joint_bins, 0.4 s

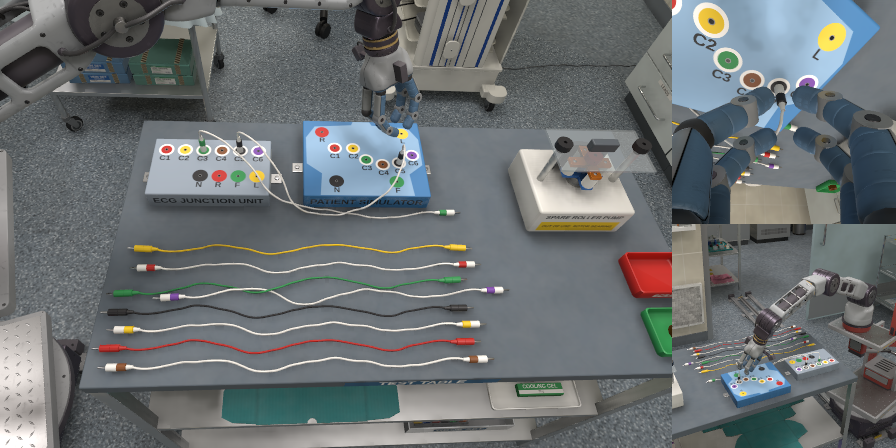R joints -5 60 44 -20 67 -3, 1088 -13 125, 20 -30 -93, 96 27 12, 13, tips 18 -14 147, 18 15 147, -18 15 147, -18 -14 146. Torso joints 418. Base. Camera 705 -570 767, 25 49 -84, 93 -35 8

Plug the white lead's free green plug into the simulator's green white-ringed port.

130 122 133 127 117 182 27 128 128 128 128 128 128 128 128 128 128 128 128 128 128 128 128
